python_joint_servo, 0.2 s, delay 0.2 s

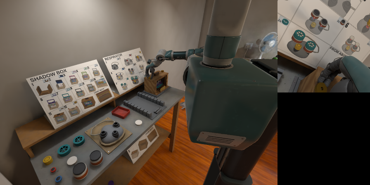R joints 97 115 -103 102 -115 52 -145, 334 -630 1006, 1 -1 -100, 78 -63 1, 19, tips 15 30 124, 23 64 125, 6 64 125, -10 40 64, -21 40 57. Torso joints 756. Base. Camera 168 385 1447, 22 -84 -50, -97 -23 -4
arm.servo_j([1.696, 2.009, -1.797, 1.781, -2.008, 0.901, -2.536])
arm.gripper.move(0.019)
arm.move_thumb(0.015, 0.030, 0.124)
arm.move_index(0.023, 0.064, 0.125)
arm.move_middle(0.006, 0.064, 0.125)
arm.move_ring(-0.010, 0.040, 0.064)
arm.move_little(-0.021, 0.040, 0.057)
torso.move(0.756)
base.move(0.000, 0.000, 0.000)

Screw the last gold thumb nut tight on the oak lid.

arm.servo_j([1.709, 1.906, -1.823, 1.831, -2.271, 1.242, -1.834])
arm.gripper.move(0.003)
arm.move_thumb(0.016, 0.046, 0.120)
arm.move_index(0.022, 0.056, 0.123)
arm.move_middle(0.006, 0.057, 0.123)
arm.move_ring(-0.010, 0.040, 0.059)
arm.move_little(-0.021, 0.040, 0.053)
